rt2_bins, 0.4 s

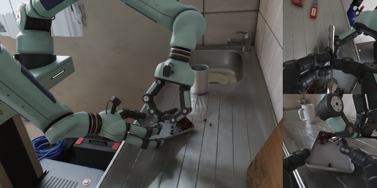R 659 -44 38, 61 67 -43, 72 -69 -7, 86, tips 0 -60 177, 15 32 177, -15 66 177. L 712 -70 82, -20 -43 -88, -98 13 16, 0, tips 0 12 159, 15 -7 160, -15 -7 159. Camera 865 -605 469, -32 82 -47, 94 31 -11

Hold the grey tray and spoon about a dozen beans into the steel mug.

0 128 129 128 128 128 128 136 128 128 128 128 128 128 128 128 128 127 128 124 128 128 128 254 128 128 128 128 128 128 128 128 128
